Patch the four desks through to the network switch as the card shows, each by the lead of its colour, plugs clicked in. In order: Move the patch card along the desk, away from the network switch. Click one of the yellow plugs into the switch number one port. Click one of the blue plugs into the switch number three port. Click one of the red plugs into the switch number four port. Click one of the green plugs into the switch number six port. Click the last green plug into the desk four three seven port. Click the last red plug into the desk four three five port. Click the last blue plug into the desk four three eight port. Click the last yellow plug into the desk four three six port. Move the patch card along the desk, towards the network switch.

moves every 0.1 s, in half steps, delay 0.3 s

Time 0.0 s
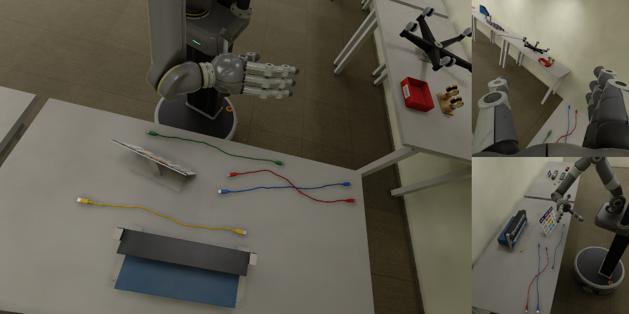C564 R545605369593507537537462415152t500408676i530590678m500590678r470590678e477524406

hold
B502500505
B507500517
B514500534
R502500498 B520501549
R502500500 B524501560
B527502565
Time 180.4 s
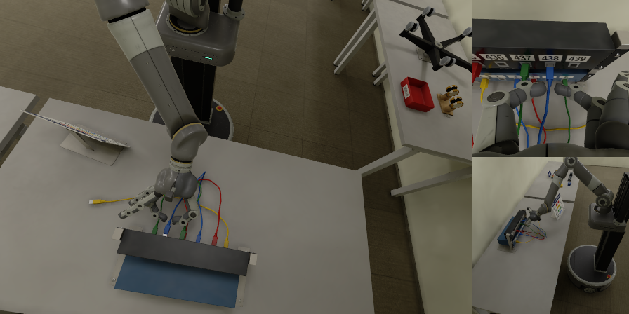C564 R482669271486568428402501520011t500482658i530622659m500516660r470625657e454544367

Rt500504500m500495500
Rt500504500m500500499
R498500494t500500499m500498499
R497500490t500503497i500501499m500493496r500498503
R497500488t500502498i500499501r500496504
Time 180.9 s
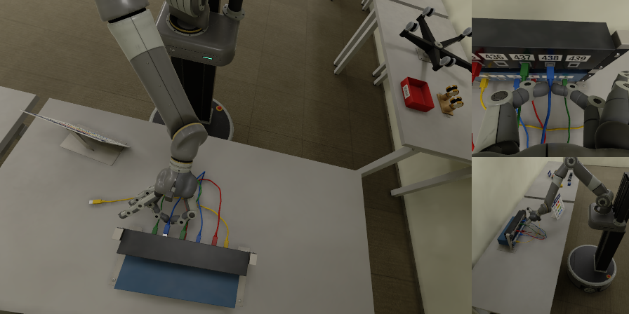C564 R482669271485568428402500520002t500486658i530622659m500511661r470625657e454544367

R497498484i500498501r500495505
R497498482t500504498i500498501m500492497r500493506
R495498480i500498501r500496504
R495498480t500505498i500495504m500491496r500499501
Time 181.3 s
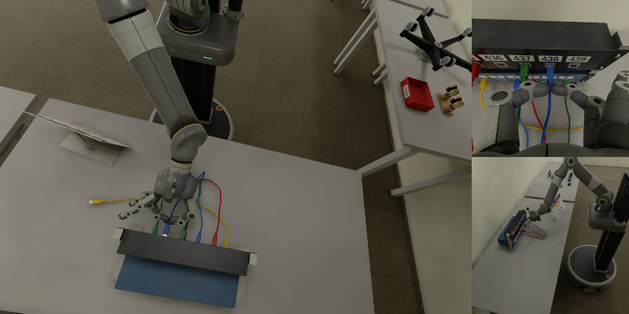C564 R482669270486568428402501520002t500486657i530621660m500511660r470623658e454544367

R495498478i500494504m500490495r500499500
R495500476t500506498i500495504m500489495r500499500
R495500476t500506497i500496503m500488494
R495500476t500507497m500487494r500495503
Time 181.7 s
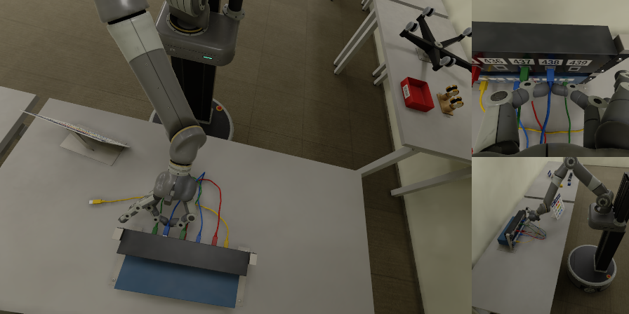C564 R482669268486568428402501520002t500486657i530618662m500511660r470618663e454545366

hold
Ri500498502m500486493r500494504
Rt500508496i500497502m500485492r500496503
hold
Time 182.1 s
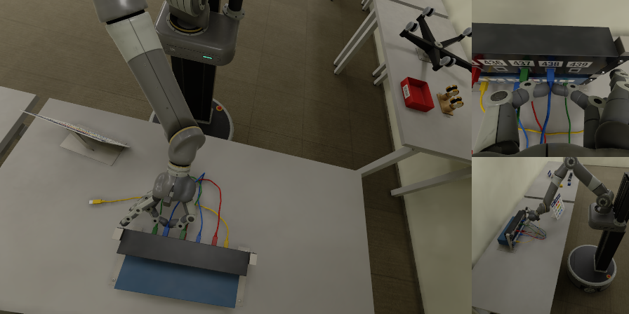C564 R482669268487568428402501519002t500486657i530613666m500512660r470616664e454545366

Rt500509496i500499500m500483492r500497502
R495500478i500498501m500483491
R495500486
R498500494t500510495i500497502m500481490r500498502
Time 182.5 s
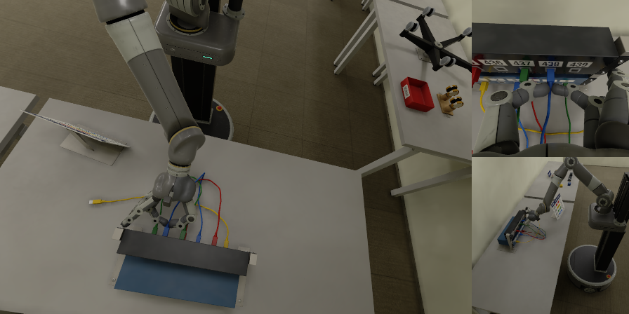C564 R482669268487568428402501519002t500486657i530609669m500512660r470610668e454545366

R500500500
R500500506t500511494i500497502m500480489r500497502e498502500
hold
Rt500512493i500496502m500480487
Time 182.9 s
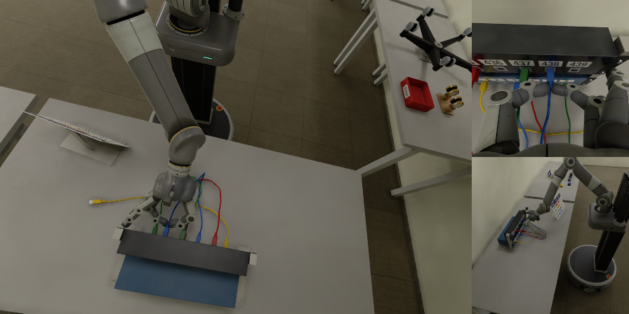C564 R482669268486568428402501519002t500486657i530608670m500511660r470608669e454545367

Rt500513492m500479486r500497501
Rt500512493i500495502m500481487r500495503
R500500502t500510494i500495502m500483489r500495503
Rt500506496i500503498m500490493r500503499
R500498502t500496498i500514492m500502497r500516490
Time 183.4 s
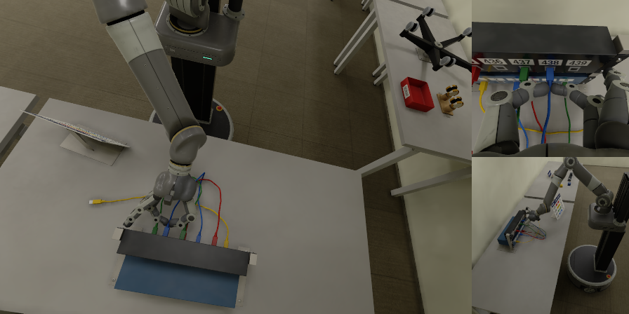C564 R482669269485568428402500520001t500486658i530604672m500510661r470605671e453545367

R500498504t500490500i500522486m500511499
R500496504t500489501i500519487m500513499r500514490
Rt500489502i500513490m500511501r500510491
R500496502t500492501i500506495m500505501r500508493
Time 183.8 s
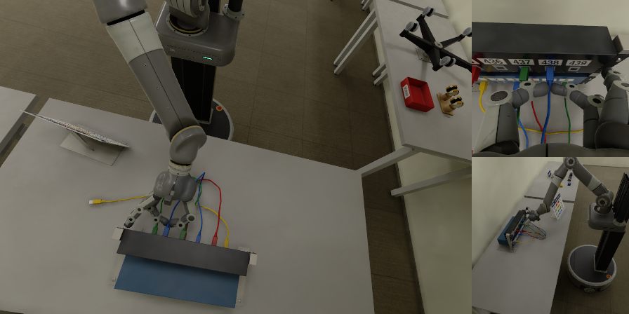C564 R482669269485568428402500520002t500485658i530604671m500510660r470606671e453545367

R500488506500502500500t500494500
R499478510500504500500t500495500
R485472519500512502500t500499500
R469472526500522502500t500502500
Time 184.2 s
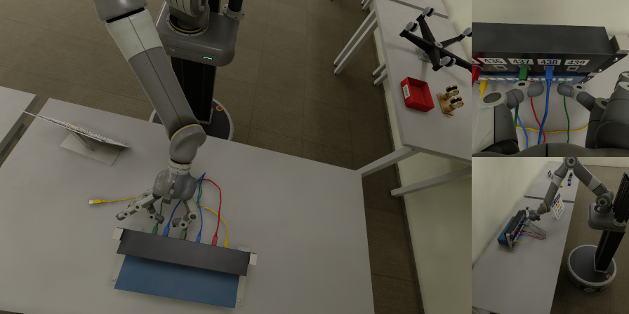C564 R481668269485568428402500520024t500475658i530624657m500523660r470621659e453544367

R457480525500530500500t500503500
R447492525500534500500t500503500
R443502523500536502500
R441508522500538502500e509506489
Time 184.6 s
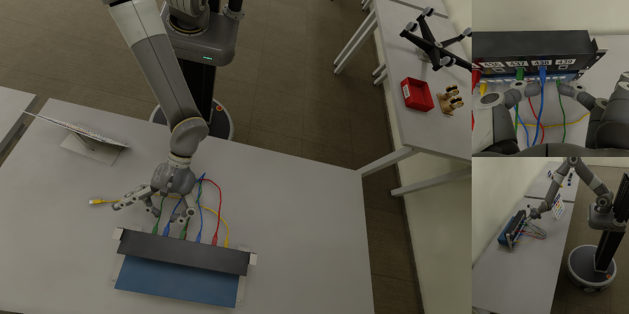C564 R479664272480568429404500527028t500472658i530625657m500523660r470624657e457538371

R441512520500538502500e505512486
R437516522502538502500e505514484
R437528524502538502500
R439540524500538502500
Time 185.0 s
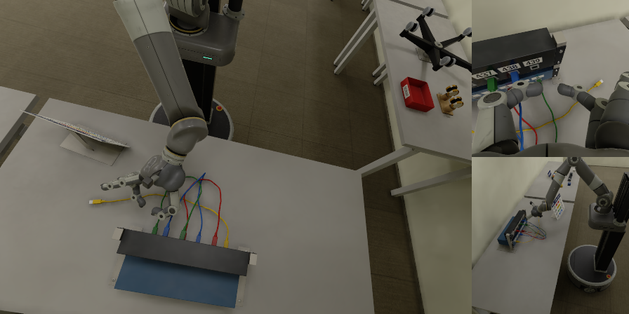C564 R465662278461567437416500554025t500475658i530625657m500523660r470624657e459537371

R443548519500538502500
R447546513500538502500
R453540511500538500500
R456536509502536500500e498544470
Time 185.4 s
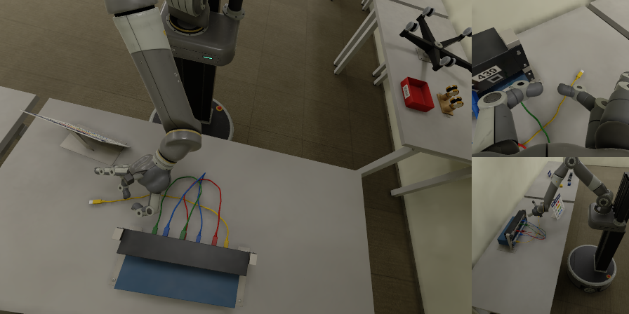C564 R451669284444567452434499576025t500475658i530625657m500523660r470624657e460542367

R458532508502536502500e496546472
R458532506500538502500
R460530506500538500500
R460528506500536500500
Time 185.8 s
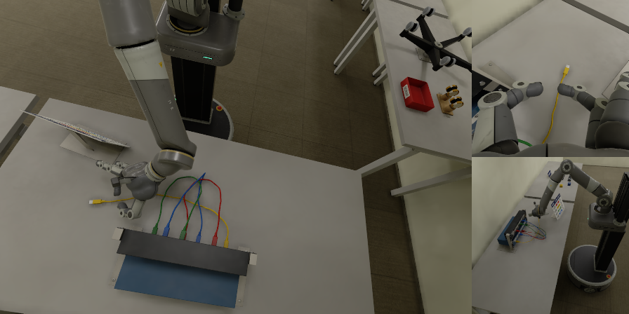C564 R440678287432567470459499591025t500475658i530625657m500523660r470624657e461551359

R464526506500532500500
R470522504500526500500
R476516503500520500500
R482512503500516500500
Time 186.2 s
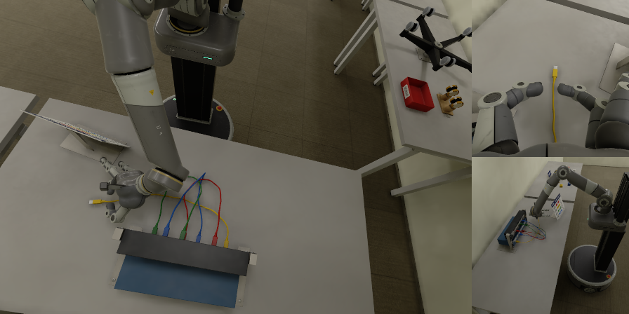C564 R430685288426567491486498599025t500475658i530625657m500523660r470624657e461562354

R490508501
R498502500500502500500
hold
hold
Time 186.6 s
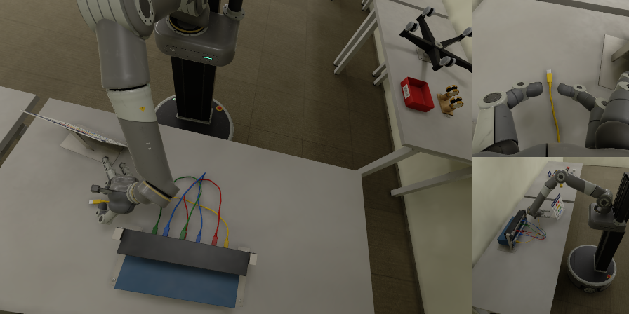C564 R425689290426567504504498600025t500475658i530625657m500523660r470624657e460568351

R488510501504500502500
R476522501508502502500
R472532504510502499500
R472536504510500499500
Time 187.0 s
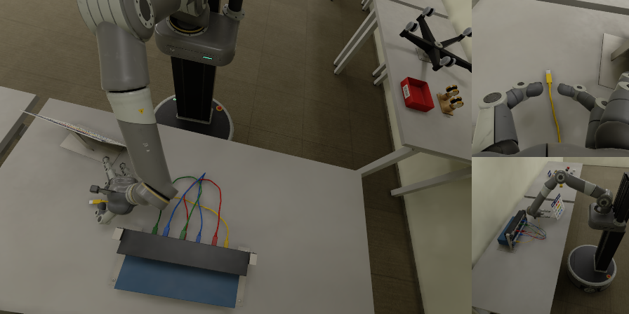C564 R425689290426567505505498600025t500475658i530625657m500523660r470624657e460569351

R478536503506500500500
R484532501504500500500e486532495
R490524501
R494516502
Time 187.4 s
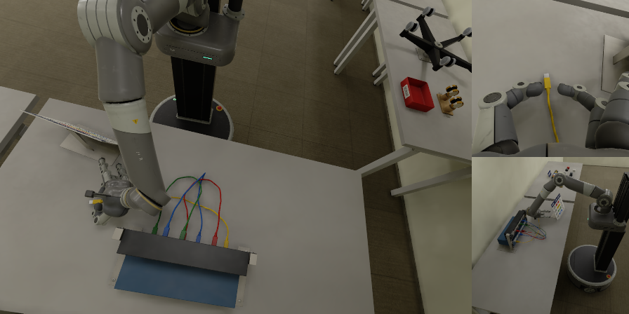C564 R419695290426566510506491599025t500475658i530625657m500523660r470624657e458576349

R500508500
hold
hold
hold
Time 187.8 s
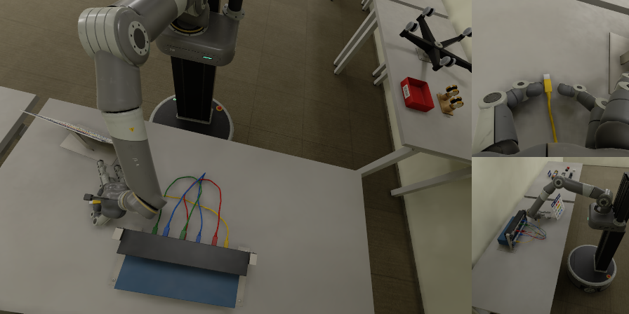C564 R416701291426566512506489599025t500475658i530625657m500523660r470624657e456582348

Rt500504500m500495500
hold
Rm500495500
Rt500503500m500495500
Rt500503500m500495500
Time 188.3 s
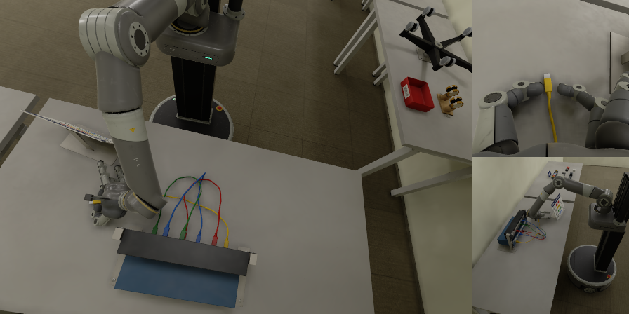C564 R416701291426566511505489599023t500476658i530625657m500522660r470625657e456582348

Rt500503500m500495500
Rt500504500m500495500
Rt500504500m500495500
Rt500502498i500499501m500495497r500499501
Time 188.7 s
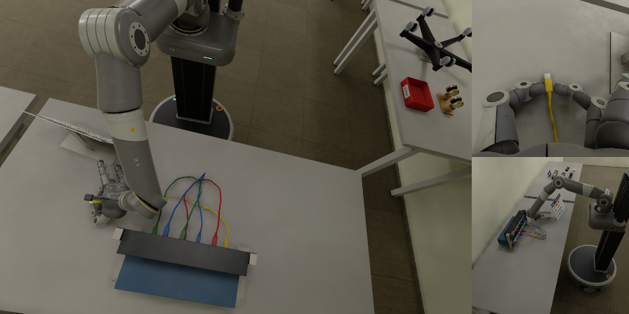C564 R416701291426566511505489599012t500480658i530625657m500515660r470625657e456582348

Rt500508494i500496503m500485490r500494505
Rt500514490i500493506m500477483r500493506
Rt500515490i500492506m500476483r500493506
Rt500517490i500492506m500475484r500492506
